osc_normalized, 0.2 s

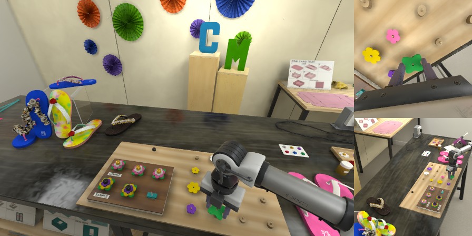R 553 4 50, 0 0 -100, -26 -97 0, 44. Base. Camera 254 30 554, 80 29 -53, 34 -94 0

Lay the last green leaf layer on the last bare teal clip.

[-0.012, 0.191, 0.182, 0.001, -0.003, 0.111, 0.35, 0.000, 0.000, 0.000]
